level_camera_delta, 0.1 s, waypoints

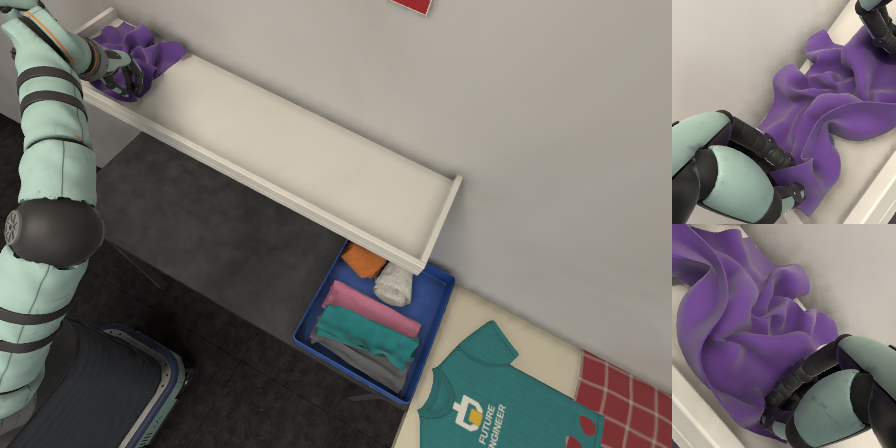R -349 562 555, 0 100 0, 37 0 93, 0, tips 14 35 103, 18 48 105, 3 48 104. L -498 516 619, 0 100 0, -63 0 -78, 0, tips 13 -37 102, 19 -47 104, 3 -46 103. Base. Camera 1776, 10 89 45, 99 -12 0

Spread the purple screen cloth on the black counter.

R504472496500500500499t501512495i500489496m501496499 L500500500t501491496i499510496m500501499 B500501500
